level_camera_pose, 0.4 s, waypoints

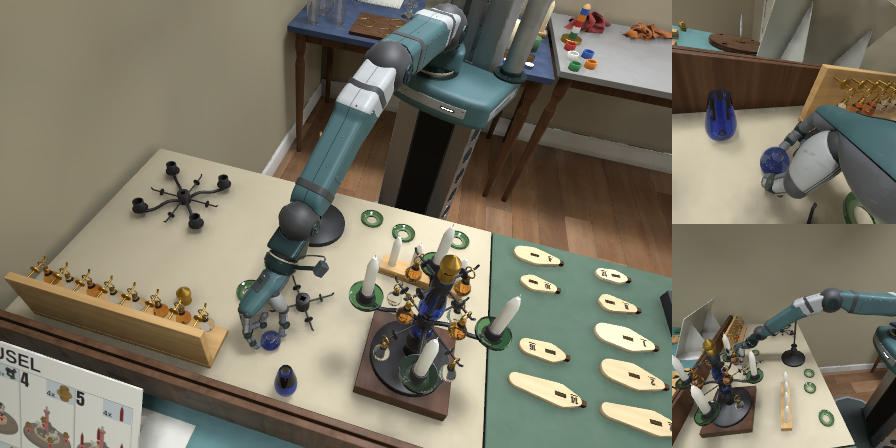R -72 763 395, 21 91 -37, -87 0 -50, 23, tips 16 20 124, 15 73 125, 6 44 74. Base. Camera 785, 6 73 68, 100 -8 0
R482691349521591463413500450023t500500500i500500500m500500500 B500500500

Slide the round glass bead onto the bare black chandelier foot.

R482691349521591463413500450007t500507499i500493499m500500498
